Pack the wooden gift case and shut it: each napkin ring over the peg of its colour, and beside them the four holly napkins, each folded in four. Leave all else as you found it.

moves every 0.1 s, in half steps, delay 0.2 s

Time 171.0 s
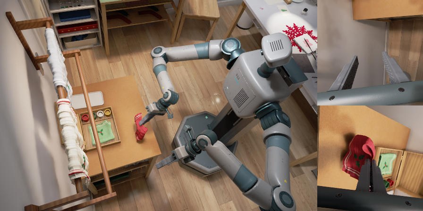C562 R511822390446579471426439472003e539784493 L538766316445582482572557539062e638714271

R430444492504500488500
R422452493501500492500
R410464493
R402474494500500500500
R393482494499500504500
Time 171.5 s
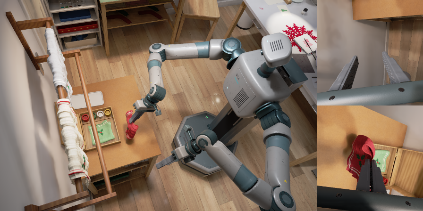C562 R495812388453584473421446471003e535774489 L538766316445582482572557539062e638714271

R391486494
R390486494497500506500
R392486492497500506500
R396490493497500508500
R404492492497500508500
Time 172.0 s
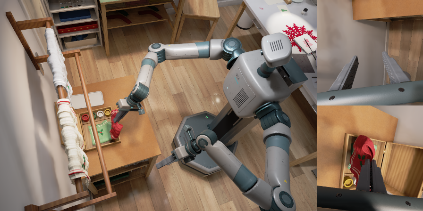C562 R470809386451583472422444471003e533769484 L538766316445582482572557539062e638714271

R434496493
R466496498
R490498500
hold
hold
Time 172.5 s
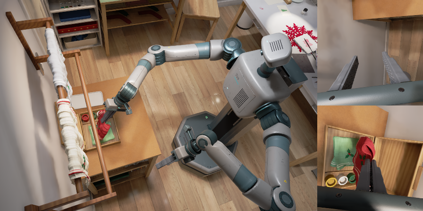C562 R459808385449581471424442472003e533767479 L538766316445582482572557539062e638714271

hold
R475502494499500504500
R449506488499500506500
R428508480499500508500
R424510479497500508500
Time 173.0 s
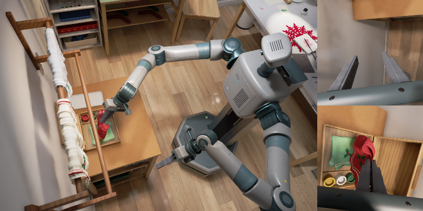C562 R454809383448580471425440472003e533767477 L538766316445581482572557539062e638714271

R428512480496500510500
R436514483496500510500
R451522488
R469528493
R484536497
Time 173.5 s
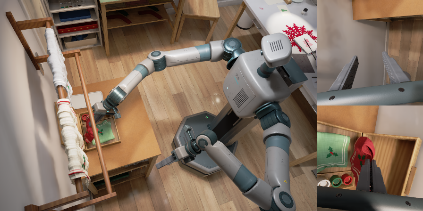C562 R440813379444577469428437473003e534767466 L538766316445582482572557539062e638714271

R494540501500502502500
R502542502e506516489
R508542503
R513540506500500498500
R519536507501500496500
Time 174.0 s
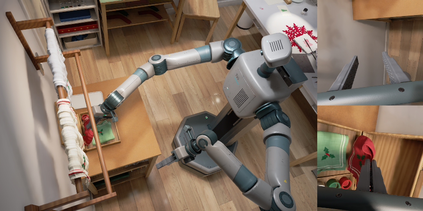C562 R439822379443576470428436473003e535770463 L538766316445582482572557539062e638714271

R525532510501500494500
R530530513503500494500
R534530516503500492500
R536528514503500492500
R535528512502500490500
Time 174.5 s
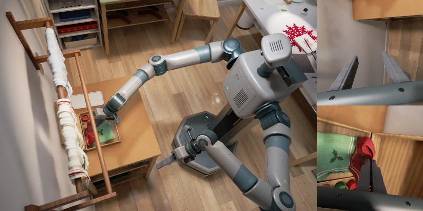C562 R444828380446579471426439473003e535774466 L538766316445582482572557539062e638714271

R535530512502498490500
R532532513504498490500
R532532513504500490500
R530532513504500490500
R531532511504500490500
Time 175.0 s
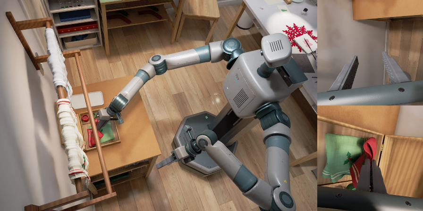C562 R450835383451583472422444471003e536777469 L538766316445582482572557539062e638714271

R531532511503500492500
R531532511503500492500
R530530513501500492500
R529526511502500490500
R527524511502500490500
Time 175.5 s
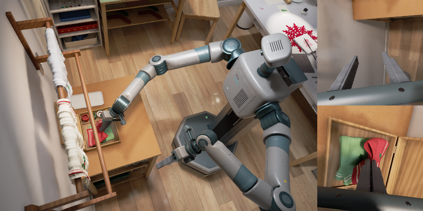C562 R457843385456586474419450470003e537781471 L538766316445582482572557539062e638714271

R527522511503500492500
R525520510503500492500
R521518508
R515512507501500496500
R511508506501500496500
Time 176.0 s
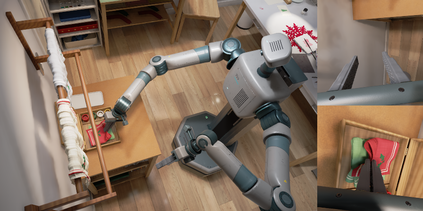C562 R462848386461589476416455469003e538783472 L538766316445582482572557539062e638714271

hold
hold
hold
hold
hold
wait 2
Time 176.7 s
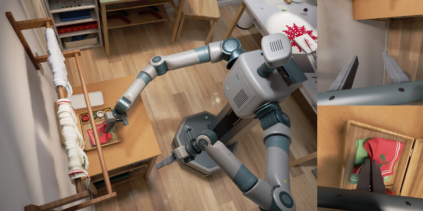C562 R463849387462589476416456469003e538783472 L538766316445582482572557539062e638714271

hold
R504496503
R505496505 B501500500
R509496506 B503500500
R511498506 B505500500
R515500507 B506500500
R517500507 B507500500
R523498510 B509500500
R527498509 B510500500
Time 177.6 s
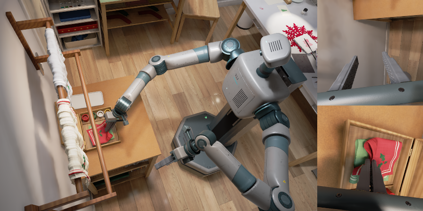C562 R462849387462589476416456469003e536784474 L536767315445582482572557539062e635714270

R529500511 B511500500
R530500513e501502520 B512500500
R532496513 B514500500
R534496514 B514500500
R536498514 B515500500
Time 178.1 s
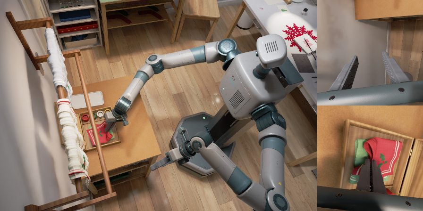C562 R462849387462589476416456469003e530785477 L530766313445582482572557539062e629714268

R540498515 B515500500
R542498515 B516500500
R542500517 B516499500
R542498515 B517499500
R542498517 B517500500
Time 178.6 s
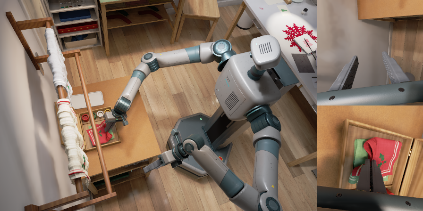C562 R462848387462589476416456469003e523787481 L522766310445582482572557539062e621714265

R542498517 B517501499
R542500515 B516500500
R542498515 B516500500
R540498517 B516500500
R538498514 B515500500
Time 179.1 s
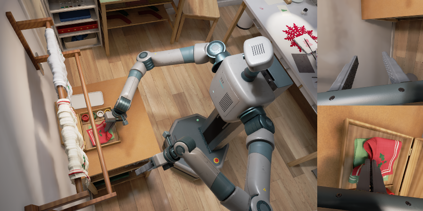C562 R462849387462589476416456469003e516789484 L514767307445582482572557539062e613714262

R536500514 B514500500
R536498514 B514500500
R534498514 B513500500
R531498511 B511500500
R529498511 B510500500
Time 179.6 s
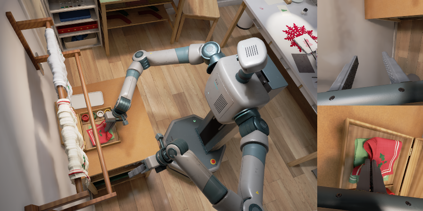C562 R462848387462589476416456469003e511790486 L506766305445582482572557539062e606714260

R527496511 B509500500
R523498510 B508500500
R519500507 B507500500
R515498505 B505500500
R512498504 B503500500
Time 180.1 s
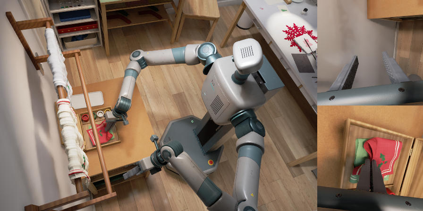C562 R462848387462589476416456469003e507791487 L502766303445582482572557539062e601714258

B502500500
hold
hold
R500496500501500496500
R498492500503500492500
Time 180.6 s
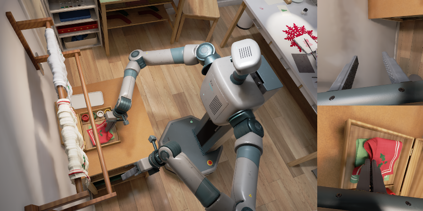C562 R463848387462589476416456469003e506791487 L500766303445582482572557539062e600714258

R494486497504500487500
R490482496507500481500
R488478496508500477500
R487476496511500473500
R488474496511500473500
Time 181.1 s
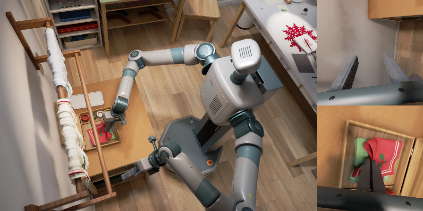C562 R461847387470593478412464468003e504788483 L500766303445582482572557539062e600714258

R487472496511502473500
R487472496509502473500
R487474496509500473500
R487472496508500475500
R487472496508500477500
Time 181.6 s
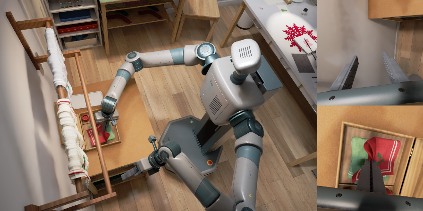C562 R458842386489598485407484467003e500781472 L500766303445582482572557539062e600714258

R487472494508500477500
R485474495508500477500
R485474495510500479500
R487474496507500481500
R490478498507500485500
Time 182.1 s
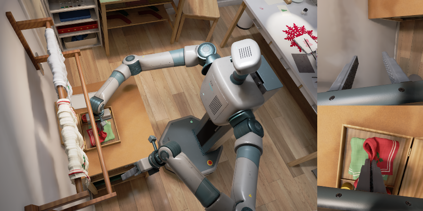C562 R454836384508599492406505466003e497774460 L500766303445582482572557539062e600714258

R494484499504500488500
R498490502
hold
hold
hold
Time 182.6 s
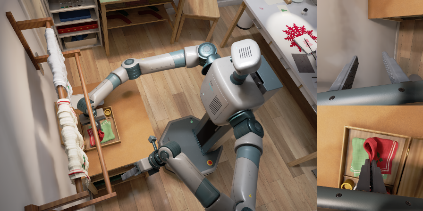C562 R453833384516599495407513466003e497771453 L500766303445582482572557539062e600714258

R500494500
R496490499
R490482496500500502500
R485474495499500504500
R481470495497500506500
R478468496497500506500
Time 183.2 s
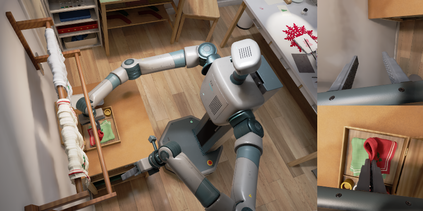C562 R451831383515599495407513466003e497769451 L500766303445582482572557539062e600714258

R477466494497500506500
R477466494499500506500
R475468492499500508500
R473472491497500508500
R469478491496500510500
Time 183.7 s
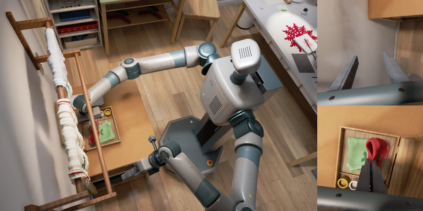C562 R446825381512599493406509466003e496764449 L500766303445582482572557539062e600714258

R465482490496500512500
R463486490496500513500
R465488490496500513500
R471490491496500512500
R481494495497500508500
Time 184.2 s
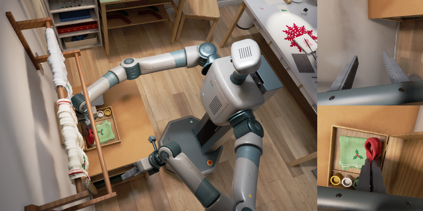C562 R439822379504599491406501466003e496761446 L500766303445582482572557539062e600714258

R490496498
hold
hold
hold
hold
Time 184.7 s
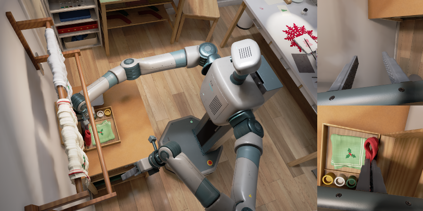C562 R436821378500599489406496466003e496761445 L500766303445582482572557539062e600714258

hold
hold
hold
hold
R504500503
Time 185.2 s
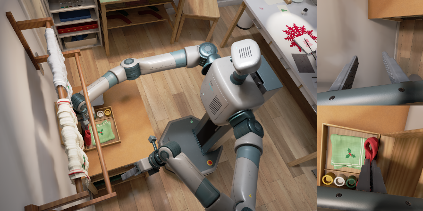C562 R436821378500599489406496466003e496761445 L500766303445582482572557539062e600714258

R503504505
R505510505500500502500
R507516507497500504500
R511522510497500506500
R514526512497500506500
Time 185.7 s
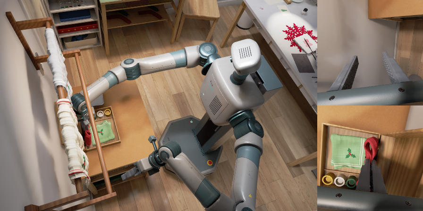C562 R436822378499599489406495466003e496762447 L500766303445582482572557539062e600714258

R518526513e501522531
R522524512497500504500e501520533
R526522512497500504500
R531522511
R531522511499500504500
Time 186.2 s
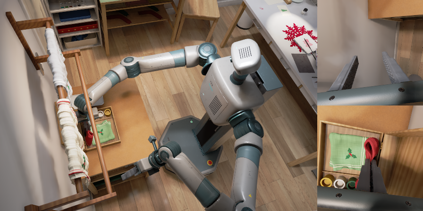C562 R439828380495599487406491466003e496767455 L500766303445582482572557539062e600714258

R531524511
R530526513499500504500
R531526511
R533530511498500502500
R532530513498500502500
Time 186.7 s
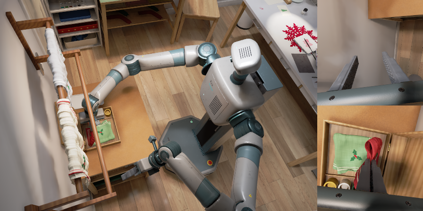C562 R445833382493599487407489466003e497773462 L500766303445582482572557539062e600714258

R530530513
R530528513500500502500
R531526511500500502500
R533526510499500504500
R531524511
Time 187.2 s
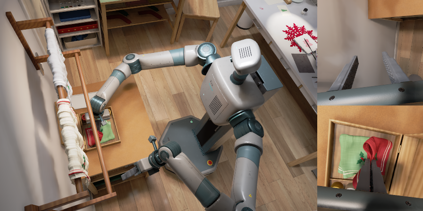C562 R451839384492599486407487466003e499778468 L500766303445582482572557539062e600714258

R530522513499500504500
R532522513
R533520511497500504500
R531518511
R531518511497500504500
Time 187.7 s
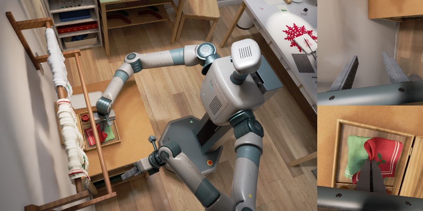C562 R457845386489598486407485466003e500782474 L500766303445582482572557539062e600714258

R529516511497500504500
R529514511497500506500
R525512510497500506500
R521508508499500508500
R515504505499500506500
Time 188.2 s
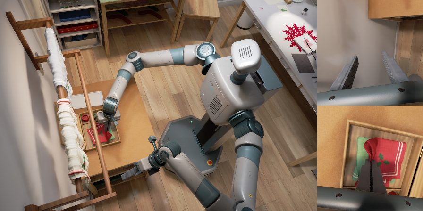C562 R463849388486598484408481467003e503786480 L500766303445582482572557539062e600714258

R512504504
hold
hold
hold
hold
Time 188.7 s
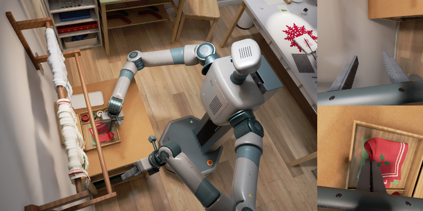C562 R465850389483597483408478467003e503787481 L500766303445582482572557539062e600714258

R502498502500500502500
hold
R502498502497500504500
R502498500497500508500
R502500500496500513500
R502500500495500519500
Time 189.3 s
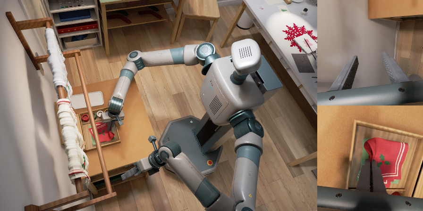C562 R465850389481597482409476467003e504788482 L500766303445582482572557539062e600714258

R500502500492500523500
R500502500490500525500
R500502502489500527500
R500500502489498527500
R500500500491498527500
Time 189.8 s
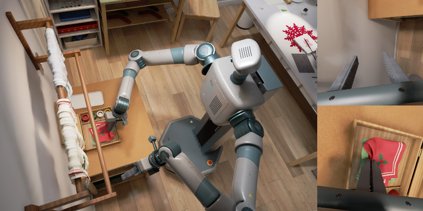C562 R465851389464590477414458469003e506791487 L500766303445582482572557539062e600714258

R500500500492500525500
R502500500493500519500
R502500500496500513517
R502498500497500508500
hold
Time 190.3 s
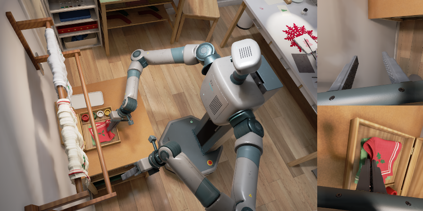C562 R465851389452583473421445471019e510795491 L500766303445582482572557539062e600714258

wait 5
R500498500
hold
hold
hold
R504498503
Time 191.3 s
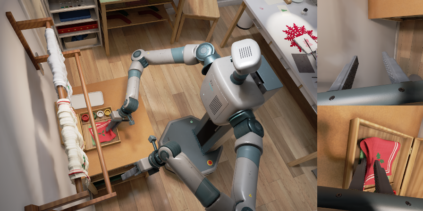C562 R465851389451583472422444471020e510796492 L500766303445582482572557539062e600714258

R506496503500500502500
R512492504499500504500e497496504
R515488505499500504503
R517482507499500504500
R519480507497500504500
R521472508
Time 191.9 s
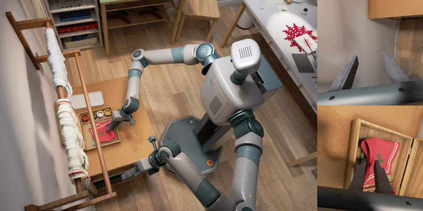C562 R467850389450582472423443472023e510795493 L500766303445582482572557539062e600714258

R523466508
R523458508500500502500
R525452508500500502504
R530444505
R536434500500500502506
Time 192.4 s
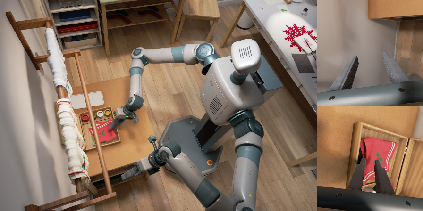C562 R471844391448580471424441472023e510793495 L500766303445582482572557539062e600714258

R542422493499500504500
R548414490499500504506
R553410486499500506500
R555406485499500506505
R554408483499500506500
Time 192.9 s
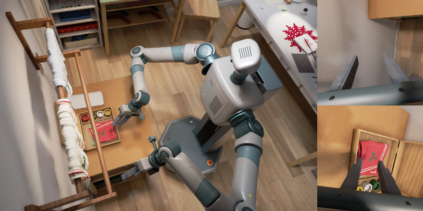C562 R479829390446579471426439473038e506789492 L500766303445582482572557539062e600714258

R549410486497500506500
R540430488
R530450493
R519472497
R508486499500500500503
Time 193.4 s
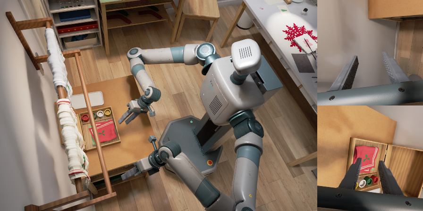C562 R489811386443576469428436473043e502784484 L500766303445582482572557539062e600714258

R504494501
hold
hold
hold
hold
